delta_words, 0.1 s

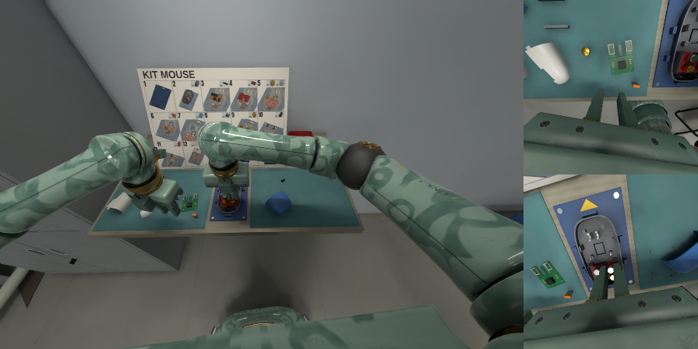R -88 446 283, 0 100 0, 100 0 2, 11. L -248 429 225, 1 100 0, 97 -1 -23, 24. Base. Head -6 51. Camera 486, 0 77 63, 100 0 0

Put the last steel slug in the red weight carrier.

R right 0 open 10 L right 0 B500500500
